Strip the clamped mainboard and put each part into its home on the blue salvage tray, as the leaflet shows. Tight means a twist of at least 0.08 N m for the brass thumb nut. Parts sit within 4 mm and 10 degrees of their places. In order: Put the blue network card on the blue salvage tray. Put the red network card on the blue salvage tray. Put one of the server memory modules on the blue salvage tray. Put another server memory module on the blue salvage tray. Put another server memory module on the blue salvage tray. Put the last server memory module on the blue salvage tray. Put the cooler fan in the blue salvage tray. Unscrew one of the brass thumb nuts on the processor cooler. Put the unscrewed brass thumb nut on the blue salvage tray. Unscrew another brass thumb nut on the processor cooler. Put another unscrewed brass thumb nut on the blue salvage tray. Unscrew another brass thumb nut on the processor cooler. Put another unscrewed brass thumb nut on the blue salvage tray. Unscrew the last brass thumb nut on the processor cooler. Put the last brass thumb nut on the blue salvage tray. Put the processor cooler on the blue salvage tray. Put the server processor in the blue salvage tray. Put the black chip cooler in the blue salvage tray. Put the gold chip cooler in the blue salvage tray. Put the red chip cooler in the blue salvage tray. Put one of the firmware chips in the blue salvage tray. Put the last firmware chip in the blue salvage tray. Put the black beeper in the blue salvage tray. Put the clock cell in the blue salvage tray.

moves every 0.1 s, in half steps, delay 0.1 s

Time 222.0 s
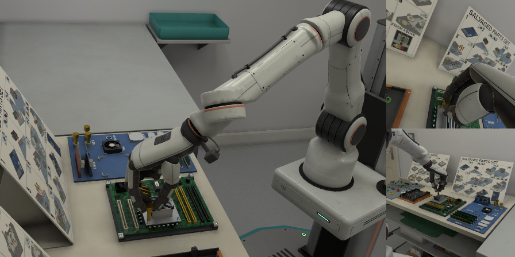C530 R494673470501600502400501505006t521553676i534583679m509576676r486557588l470557578e602576536

R501494504r499501496l500501497
R501474504
R497452507r499501496l500501497
R481450528498504498500t503512497
R463462557495508497500t503511497m500498499r500502497l500501498
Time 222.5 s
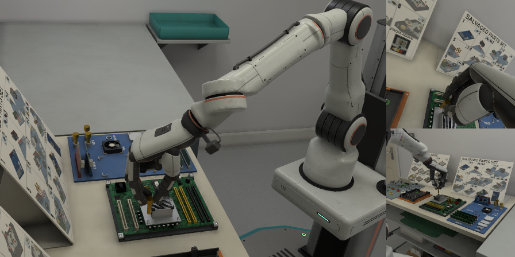C530 R494667471501600501400501505006t520552676i534583679m509576677r486558582l469558574e603576538

R446480583491510498500t503513496i498489496
R437490597491512498500t502511496i498490496r500502499
R434498602491514496500t503513496i497489496r500502499
R430498605491514498500t503515495i497488496m499497498
R430498605491514498500t503517495m499496498
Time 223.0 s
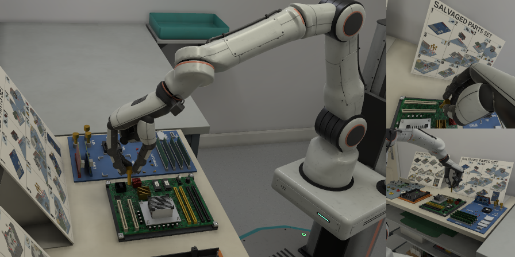C530 R478663494504600493401505516005t521553676i534583678m509576677r486561580l469559573e600576543

R434498602491514498500
R434500604492516500500i497486495
R434498604492516500500i497485495
R434498602492514500500
R434498602492514500500
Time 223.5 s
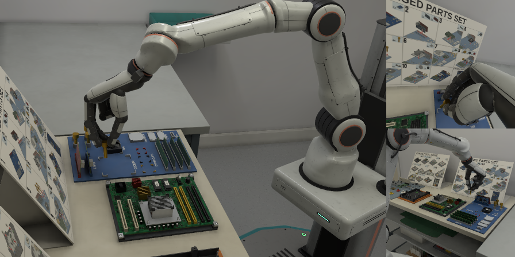C530 R460664521506598484405510528004t520554676i534583679m508574676r486561580l469559572e590578549

R434498602492514500500t504516495m500498500
R434498602490514500500
R435498599490514502500
R435500601492516502500
R441510590492514502500
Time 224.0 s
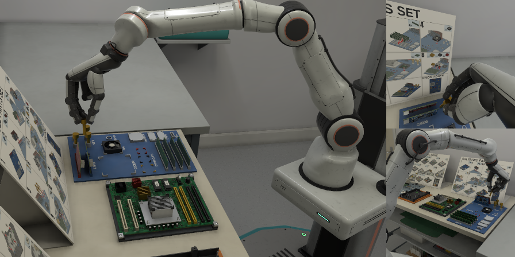C530 R442664548505596474409515538004t520554676i535583679m508574677r486561580l469559572e576586557

R452526575494512501500
R474544542
R491550514
R502534500i496484494m500499499
hold
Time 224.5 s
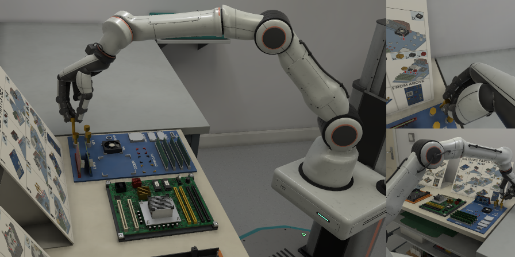C530 R433674561503595470412517544004t520554676i535583679m508574677r486561580l469559572e565595563

R504496497
hold
hold
hold
R504496499
R504494497
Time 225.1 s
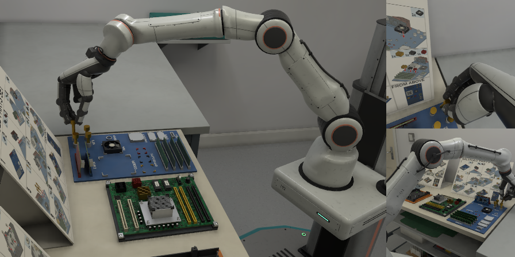C530 R433674561502595470412516544004t520554676i534583679m508575676r486561580l469559572e565595562

R504496497498500500500t505516495m501500501
R502496500
hold
hold
R504502507498500502500t504511496i497487495m500502500l500501499
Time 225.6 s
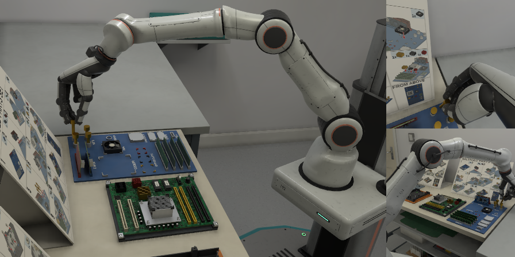C530 R433674561502595470412516544004t521554676i534583679m509575677r486561580l469559572e565595562

R505508515497502505500
R505510522495502505500
R504510520495502505500t504511497
R503508514
R504506507t504513496i497485495m500501501l501499500
